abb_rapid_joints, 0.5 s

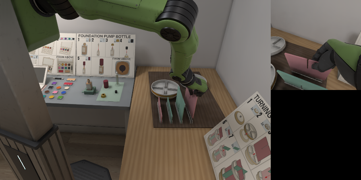R joints -52 86 96 -32 153, 368 -572 156, 38 15 -91, 37 -93 0, 0, tips 15 40 124, 24 53 126, 6 54 125, -10 43 56. Torso joints 849. Base. Camera -426 -605 670, 77 32 -55, 39 -92 0
MoveAbsJ [-52.5,86.2,95.7,-31.5,153.5], vmax, fine, tool0;
g_MoveTo 0.0;
Set_thumb [14.9,39.8,124.5];
Set_index [24.2,53.3,125.7];
Set_middle [6.2,54.2,124.9];
Set_ring [-10.0,42.6,56.1];
Set_torso [848.7];
Set_base [0.0,0.0,0.0];

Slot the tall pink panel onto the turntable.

MoveAbsJ [-51.6,86.6,98.1,-36.3,153.9], vmax, fine, tool0;
Set_thumb [17.0,56.4,118.5];
Set_index [21.6,43.8,121.9];
Set_middle [6.2,47.8,121.9];
Set_ring [-9.9,42.6,56.1];
